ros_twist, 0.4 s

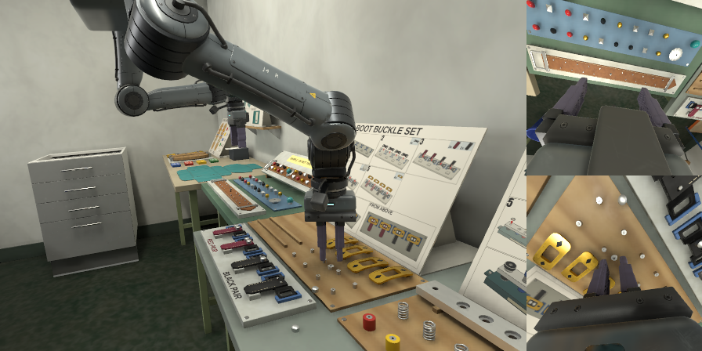R 342 -388 838, 0 0 -100, -86 51 0, 21. L 350 303 1003, 0 0 -100, 0 -100 0, 94. Base. Camera 28 -943 1130, 31 93 -20, 94 -33 -7

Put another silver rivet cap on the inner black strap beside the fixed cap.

right_twist: {linear: {x: 0.000, y: -0.001, z: -0.041}, angular: {x: 0.00, y: 0.00, z: 0.00}}
right_gripper: {position: 0.021}
left_twist: {linear: {x: 0.000, y: 0.000, z: 0.000}, angular: {x: 0.00, y: 0.00, z: 0.00}}
left_gripper: {position: 0.094}
cmd_vel: {linear: {x: 0.000, y: 0.000}, angular: {z: 0.000}}
